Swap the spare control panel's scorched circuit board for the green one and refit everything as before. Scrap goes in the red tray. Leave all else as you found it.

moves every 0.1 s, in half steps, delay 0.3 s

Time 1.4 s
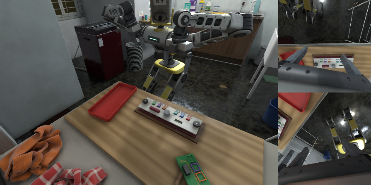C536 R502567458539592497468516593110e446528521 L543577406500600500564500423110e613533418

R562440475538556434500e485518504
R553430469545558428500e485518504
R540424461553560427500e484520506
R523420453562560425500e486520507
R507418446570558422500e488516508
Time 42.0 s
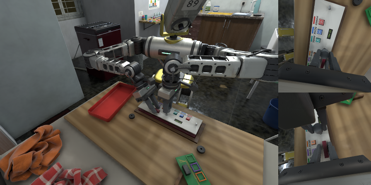C536 R518611365549580464441500420023e433572428 L528605359500600500441500420027e599550348

R502504501 L546502451e550504505
R503494499 L562500436e564506509
R503494499503500508500 L572502427e571512512
R501496498506500511500 L576508424e572516515
R501502498512500517500 L577516423e565520516
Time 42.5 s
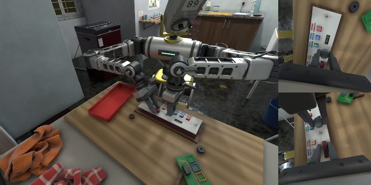C536 R518611365547581466440500420023e434572427 L533606354500600500441500420027e605551348

R500506500518500523500 L577522423e556522517
R500506500521500527500 L576526424e549518518
R500506500522500530500 L572532427
R499504502522500530500 L554542443
R499504502522500530500 L536548464
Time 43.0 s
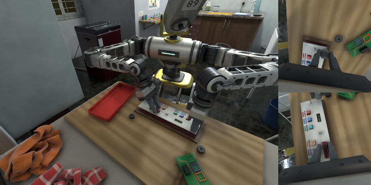C536 R518611365536589473441500420023e438566420 L553608334500600500441500420027e623555352

R497504501521500527500 L517540481
R498502499519500526500 L505528494
R500500500515500520500e542480475 L500514500
R500502500509500513500
R500500500504500506500
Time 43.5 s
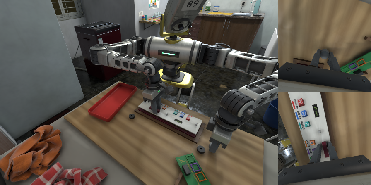C536 R518612365511599492441500420023e451559409 L566619321500600500441500420027e630560355

hold
R500500500
hold
hold
hold
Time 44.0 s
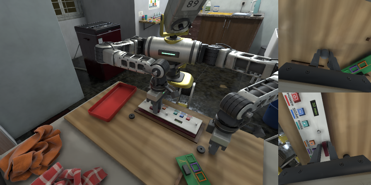C536 R518612365500600500441500419023e458556406 L566620321500600500441500420027e630561355

hold
L499500502
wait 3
R497502503 L500500500500500500511
R494504504 L500498500
R495502502502500501500 L500484500
R499500502502500501483 L496470498500502500500
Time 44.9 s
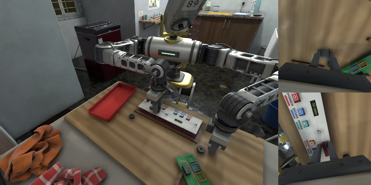C536 R518612366500600500441500419023e457556406 L566620321500600500441500420030e630561355

R502500501 L483464488500510500500
L466466478500522500494
L444478464500536500500
L429490453500546500496e417490469
R498494499 L421498447500550500500e408494472
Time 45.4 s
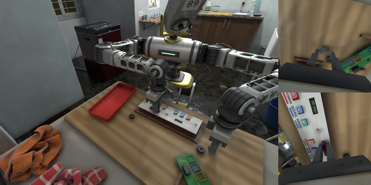C536 R517613366500600501441500420013e457556406 L564614320500600500437500423038e628559354

R498486499 L423498448500550500497e406494480
R500482500 L427498452500546500500
R500482500 L434496457498542499500
R500480500 L449498466497532501500
R500482500 L469500477499520502500
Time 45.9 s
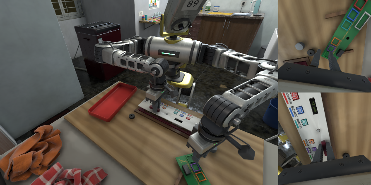C536 R517611366500600501441500420013e457556406 L545612307500600501410500456026e607557347

R502482501 L485500489500510500500
R500484500
R500490500
hold
hold
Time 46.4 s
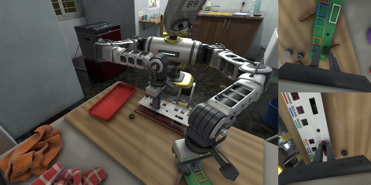C536 R517606366500600501441500420013e457554406 L535611301500600501403500476026e591558346

hold
L498510499499500502500
L498518499
L500526500
L500526500
L500520500
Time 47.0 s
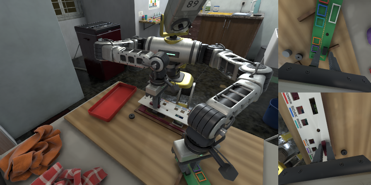C536 R517605366500600501441500420013e457553406 L535612301500600500403500475026e591559346

hold
hold
L500500500500500500482
hold
hold
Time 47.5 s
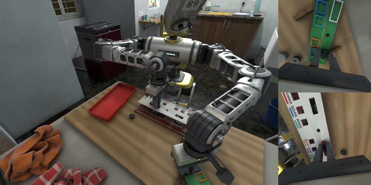C536 R517605366500600501441500420013e457553406 L535617300500600500403500476026e591561346

hold
R499500497
R489500491
R476500480 L500498500
R457500463 L500482500
R443500450e491500505 L500462500
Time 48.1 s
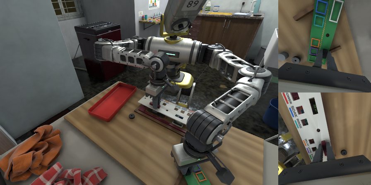C536 R517605366500600501441500420013e457553406 L535617300500600500403500476014e591561346

R432502441 L500438500
R428506437 L499424502
R426514436 L500430500
R426518436 L500448500
R427524439 L500474500
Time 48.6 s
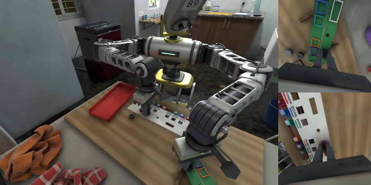C536 R503606354500600501441501420013e455554407 L535607301499600500403499475014e591558346

R430530440497500501500
R446538454
R466544469e517516488
R487540485 Le499492502
R496530494
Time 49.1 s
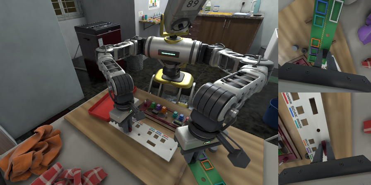C536 R484612337500600501441501420013e458560405 L535598301500600500403500476014e590553347

R500516500
R500506500500500500512
R502502501
L500500500498500499500
hold
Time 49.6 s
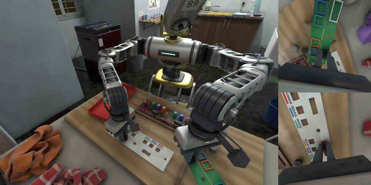C536 R481620334500600500441500420013e460563403 L535598301499600500403499476014e590552347

R500498500
R500488500
R500472500
R503452503
R512440512
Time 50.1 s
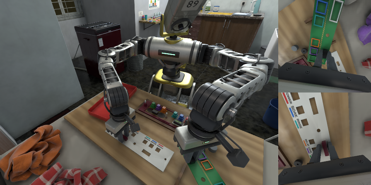C536 R481620335500600500441500419025e460563403 L535598301500600499403500476014e590552347

R538454532 L500498500
R561476554
R573494566
R575498567
R577500568e492488507
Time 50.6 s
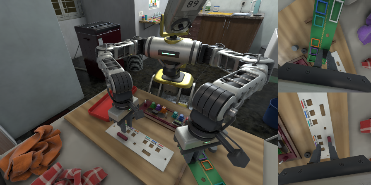C536 R486609339500600500441500419025e458558405 L535598301500600499403500476014e590552347

R577500568e498486504
R577502568e505490498
R574504564
R557520550
R534536531501500498500
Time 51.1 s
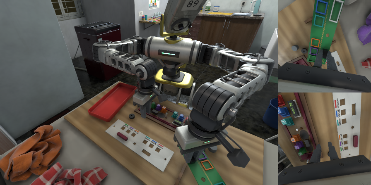C536 R506608357499600500441499420025e454555408 L535598301500600499403500476014e590552347

R514540513
R505532504
R500518500
hold
hold
